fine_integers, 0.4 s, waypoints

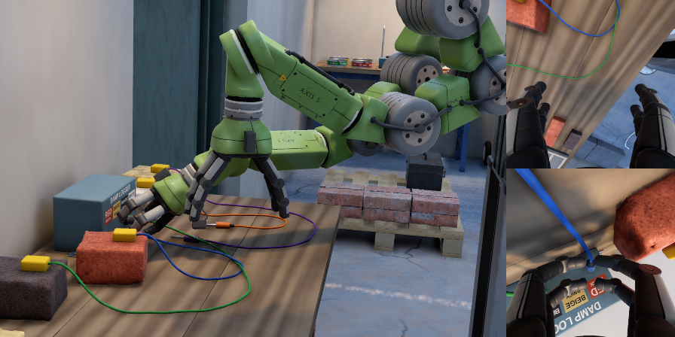R 634 171 45, 74 28 -62, 0 91 41, 9, tips 18 -13 130, 18 13 131, -18 13 131, -18 -13 131. L 383 366 166, 3 -1 -100, -88 -47 -2, 126, tips 18 74 147, 18 -74 147, -18 -74 147, -18 74 147. Base. Camera 169 1551 516, 16 -96 -23, -98 -17 4
63418,17080,4493,2104,22703,4854,944,1842,-1263,13029,1842,1281,13056,-1842,1274,13052,-1842,-1276,13083,38336,36563,16629,-26909,16126,-423,12610,1842,7401,14657,1842,-7409,14653,-1842,-7409,14653,-1842,7409,14653,0,0,0

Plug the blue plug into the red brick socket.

63388,17119,4482,2098,22703,4850,0,1842,-1181,13002,1842,830,12920,-1842,820,12926,-1842,-819,12939,38321,36572,16634,-26900,16120,-431,12610,1842,7402,14656,1842,-7410,14652,-1842,-7410,14652,-1842,7410,14652,-11,-6,0
